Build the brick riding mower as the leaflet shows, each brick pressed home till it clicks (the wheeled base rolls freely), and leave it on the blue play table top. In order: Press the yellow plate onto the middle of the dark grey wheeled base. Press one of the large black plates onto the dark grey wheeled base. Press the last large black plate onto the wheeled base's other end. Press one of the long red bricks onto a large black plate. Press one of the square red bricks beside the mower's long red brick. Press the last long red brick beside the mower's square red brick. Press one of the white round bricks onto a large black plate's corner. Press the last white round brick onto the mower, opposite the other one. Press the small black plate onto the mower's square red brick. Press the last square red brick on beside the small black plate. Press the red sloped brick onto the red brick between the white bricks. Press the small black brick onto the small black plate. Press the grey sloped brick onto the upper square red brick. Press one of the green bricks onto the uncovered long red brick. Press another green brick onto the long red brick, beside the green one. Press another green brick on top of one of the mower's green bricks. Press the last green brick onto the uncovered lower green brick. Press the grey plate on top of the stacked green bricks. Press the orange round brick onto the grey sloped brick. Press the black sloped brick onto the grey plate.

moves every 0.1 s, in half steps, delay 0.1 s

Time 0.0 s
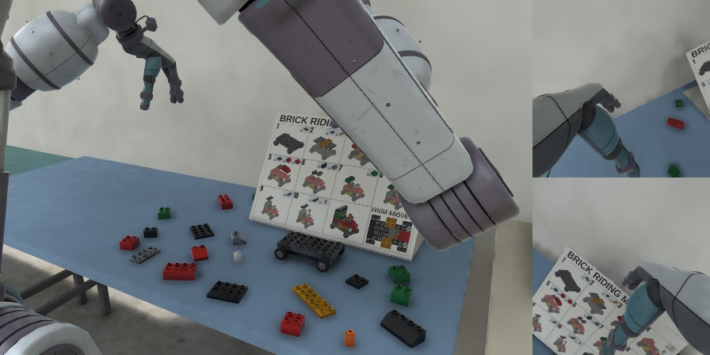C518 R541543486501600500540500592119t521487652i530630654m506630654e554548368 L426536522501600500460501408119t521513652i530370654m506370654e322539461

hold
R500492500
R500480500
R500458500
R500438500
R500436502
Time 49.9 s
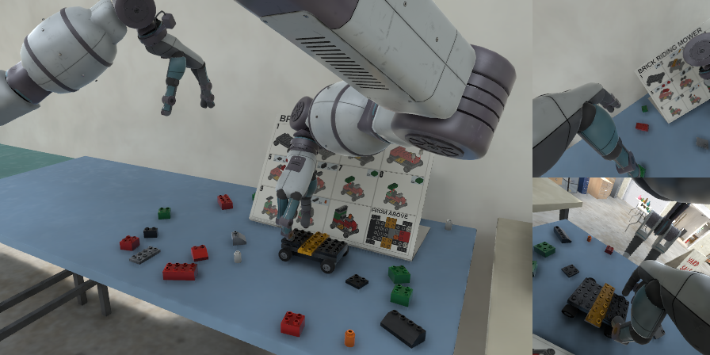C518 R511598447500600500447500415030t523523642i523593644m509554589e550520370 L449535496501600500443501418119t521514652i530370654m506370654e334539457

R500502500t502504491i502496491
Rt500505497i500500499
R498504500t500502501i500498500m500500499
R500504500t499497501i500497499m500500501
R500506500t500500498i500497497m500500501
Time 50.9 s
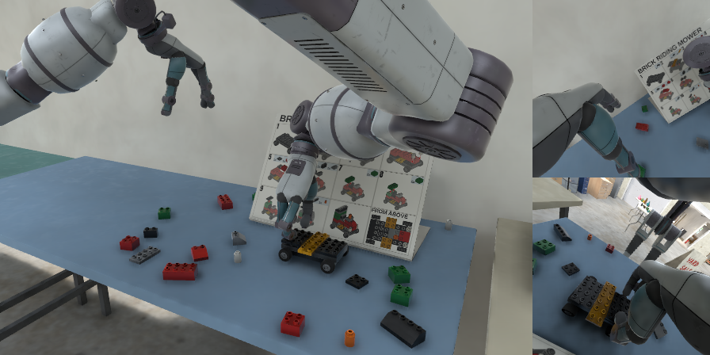C518 R511600447500600500447500415022t524528633i525587635m509554593e549521370 L449535496501600500443501418119t521514652i530370654m506370654e334539457

R500512500t500501500i500499500
R500514502t500504499i500496499m500500498
R500516502t500501500i500501500m500500501
R502520502
R502524500t500499502i499503502
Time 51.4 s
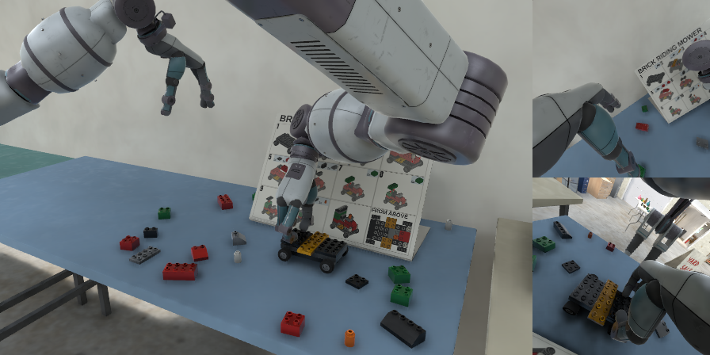C518 R511602447500600500447500415018t524531631i526585633m509554593e548521371 L448535495501600500443501418119t521514652i530370654m506370654e334539457

R502528500t500498502i499503503
R504534501t500497503i499503504
R504536501t501497503
R504540501t501496504i499503505
R506544501i499504505
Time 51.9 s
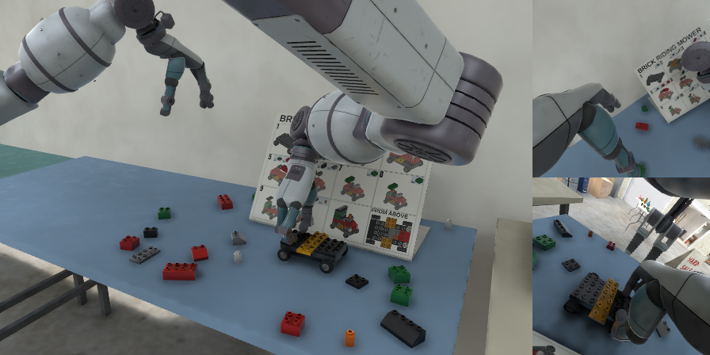C518 R511603447500600500447500415018t524532631i526586632m509554593e547522371 L448535495501600500443501418119t521514652i530370654m506370654e334539457

R506544501t501495505i499504506
hold
Rt501494506i499504507
Rt501493506
Ri498505508
R506534499t501492505e500504498
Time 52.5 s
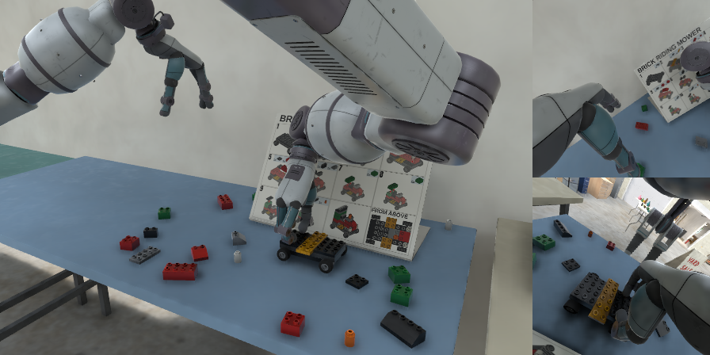C518 R511603448500600500447500415018t524532632i526585633m509554593e547522372 L448535495501600500443501418119t521514652i530370654m506370654e334539457

R505520497t501492505i498506507
R505506497t501492505
R503494497i498509506
R499486496
R498484498t500499500i499507502
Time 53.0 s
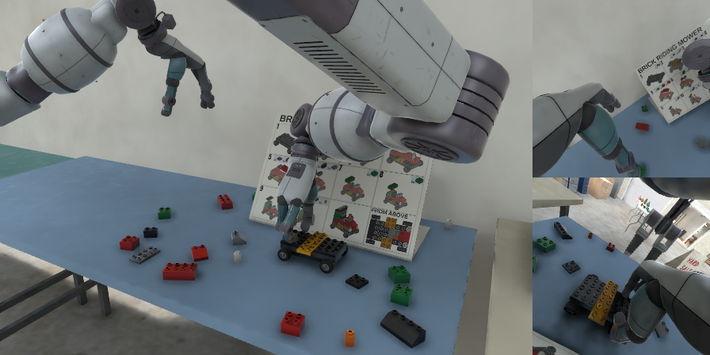C518 R511601447500600500447500415027t525525637i524589640m509554593e550521370 L449536496501600500443500418119t521514652i530370654m506370654e335539457

R498488500t500504496i501499497
Rt499505496i501496496
Rt499505497i501495495
hold
Ri500498498
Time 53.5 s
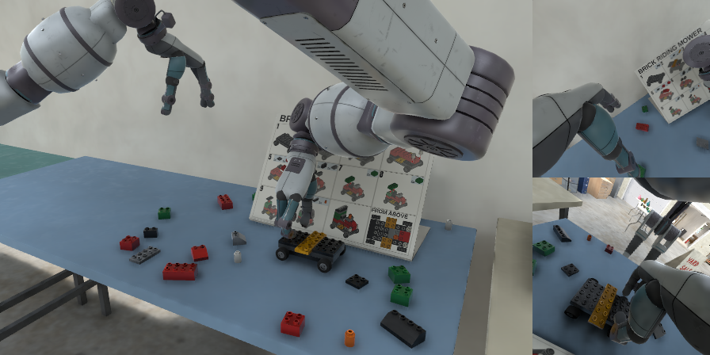C518 R511599447500600500447500415022t524529634i525588636m509554593e550520370 L449535496501600500443501418119t521514652i530370654m506370654e335539457

hold
hold
hold
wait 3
R500504498
hold
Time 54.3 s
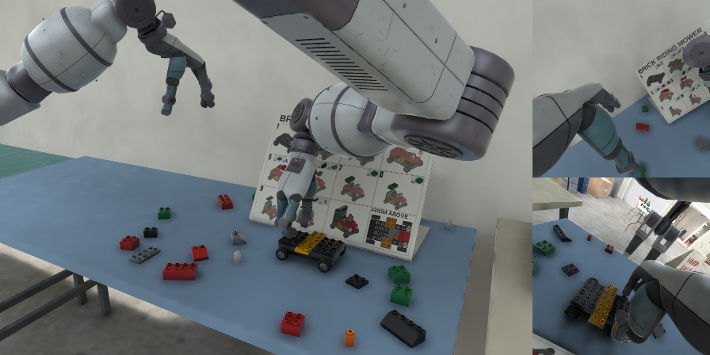C518 R511599447500600500447500415020t524530633i525587635m509554593e550520370 L449535496501600500443501418119t521514652i530370654m506370654e335539457

hold
R498502500
hold
R498496500
R500480500
R500464500e512478501
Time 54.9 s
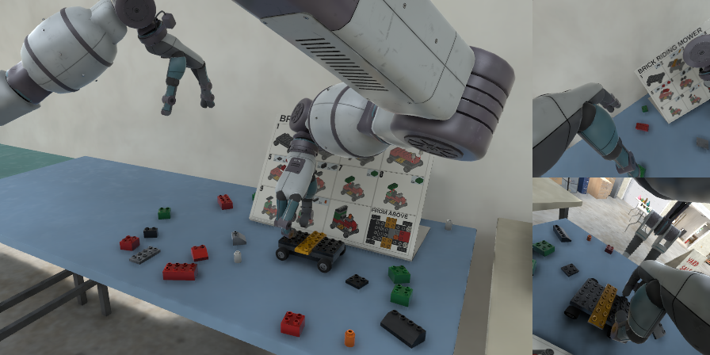C518 R511597447500600500447500415020t524530633i525587635m509554593e550520370 L449535496501600500443501418119t521514652i530370654m506370654e335539457

R502458500e520462504
R500466500e519460506
R498486498
hold
R500500500
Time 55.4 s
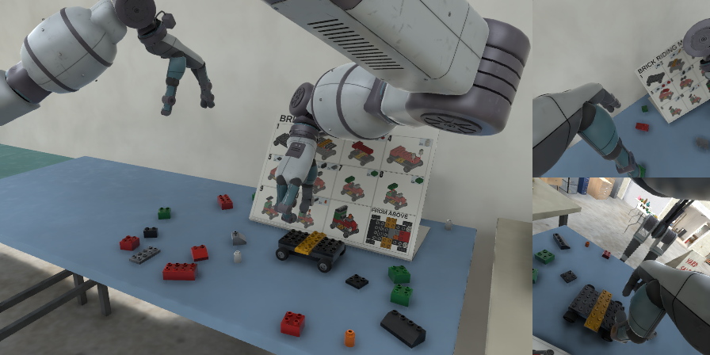C518 R511590446500600500447500415020t524530633i525587635m509554593e554513371 L449535496501600500443500418119t521514652i530370654m506370654e334539457

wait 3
R500500500
hold
hold
R500500500
Rt501498503i499503505
Rt501489513i497514515
Rt501476519i496530518
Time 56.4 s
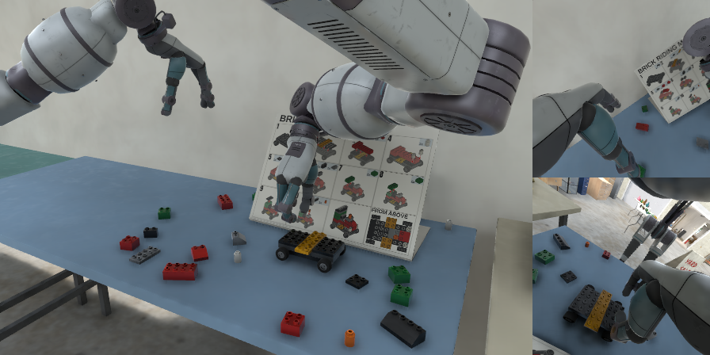C518 R511590447500600500447500415026t524527638i524592642m509554593e554513371 L449535496501600500443501418119t521514652i530370654m506370654e335539457

Rt499465515i498534511
Rt500472507i500526502
Rt498481500
Rt498492498
Rt497495498
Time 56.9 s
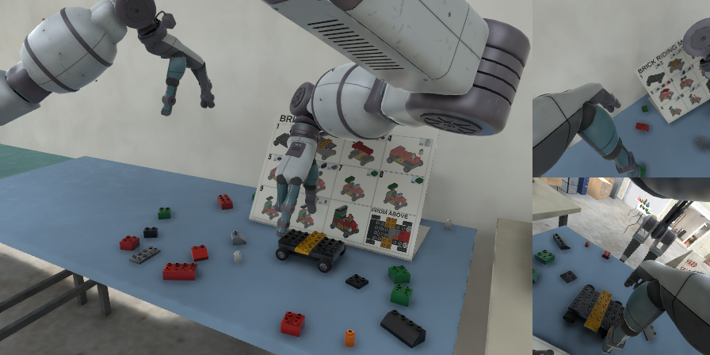C518 R511590447500600500447500415083t523489653i522630653m509554593e554513371 L449535496501600500443501418119t521514652i530370654m506370654e335539457

R500500502t498503501i500499501
R493490505500504500500t499508501i500496501 L493508503
R483476511500512500500t500511501i500492502 L482518506500502500500
R468452524500532500500t500511500i500491501 L462534514
R453432537500552500500t500510500i500493500 L442552522500504500500
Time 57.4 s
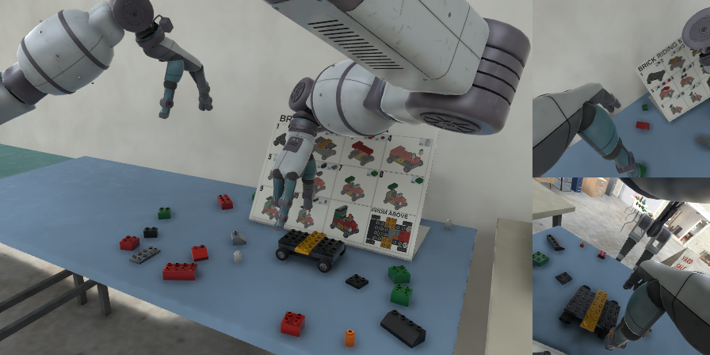C518 R508584449500600500438500422067t522499653i522617656m509554593e554512371 L445539497501600500442500418119t521514652i530370654m506370654e329538454

R441418546500566500500t500511500i500495498e506488501 L425568526500506500500
R433414555500574502500t500506500e506486501 L415576530500506500500
R430420566502576502500t500504500i500496499e501492504 L415580532500506500500
R428434574502576502500t500502500e494498511 L415580532500506500500
R430460587501578504500t500499500i500499500e485504519 L420576527500506500500
